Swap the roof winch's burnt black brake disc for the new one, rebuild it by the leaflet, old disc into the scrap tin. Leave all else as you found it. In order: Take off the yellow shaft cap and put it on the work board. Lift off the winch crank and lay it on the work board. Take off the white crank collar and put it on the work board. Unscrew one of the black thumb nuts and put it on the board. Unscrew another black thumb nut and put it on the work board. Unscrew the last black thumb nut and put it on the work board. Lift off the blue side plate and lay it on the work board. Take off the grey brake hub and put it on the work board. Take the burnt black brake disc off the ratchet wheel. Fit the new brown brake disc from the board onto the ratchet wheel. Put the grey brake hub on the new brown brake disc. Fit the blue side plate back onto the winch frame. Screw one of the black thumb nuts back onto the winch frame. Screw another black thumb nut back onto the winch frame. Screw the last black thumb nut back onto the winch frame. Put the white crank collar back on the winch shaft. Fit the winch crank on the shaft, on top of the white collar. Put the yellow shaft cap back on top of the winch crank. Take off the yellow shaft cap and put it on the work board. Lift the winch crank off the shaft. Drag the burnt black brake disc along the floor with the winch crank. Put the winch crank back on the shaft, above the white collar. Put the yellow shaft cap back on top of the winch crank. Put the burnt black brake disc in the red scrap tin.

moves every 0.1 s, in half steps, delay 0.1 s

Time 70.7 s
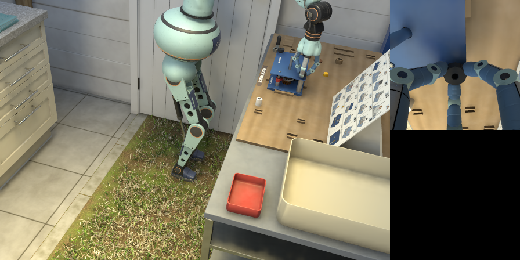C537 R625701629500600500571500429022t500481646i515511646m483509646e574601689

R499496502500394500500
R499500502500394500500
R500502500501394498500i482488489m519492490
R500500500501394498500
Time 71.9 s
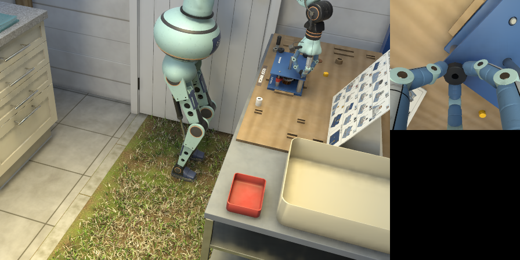C537 R625700629500600500508500600022t500482646i516510647m483509646e574601689

R500500500501440498500
hold
hold
hold
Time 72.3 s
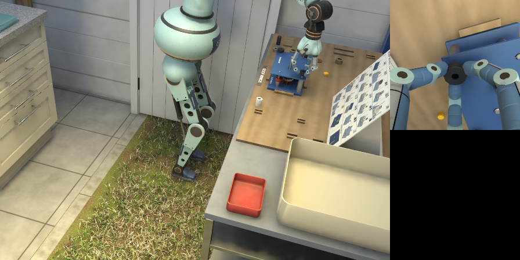C537 R625700629500600501453500588022t500482646i516510647m483509646e574601689

R500474503500504500500
R504450511499514502500
R516444538499544502500
R530450569500572500500
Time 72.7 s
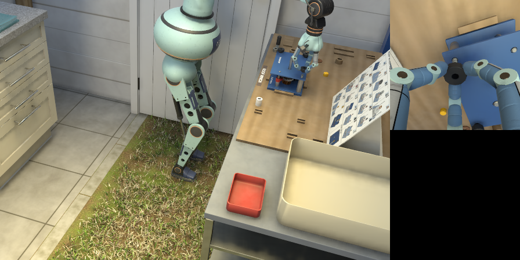C537 R625694629500600500457500590022t500482646i516510647m483509646e574598691

R541472590500588500500
R544498603499592502500t500514493i481489489m519493490
R546512607499592502500
R546512604500592500500
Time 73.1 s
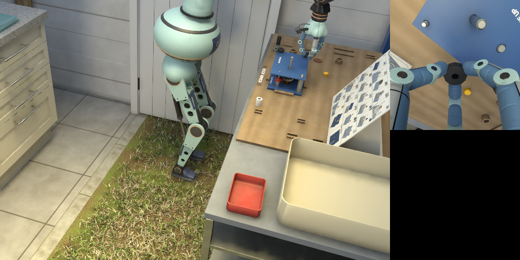C537 R633689648500600499517501599022t500482646i516510647m484510646e575590702

R546514607501594498500
R545512606501592498500
R545514606502594501500
R544516603502592501500
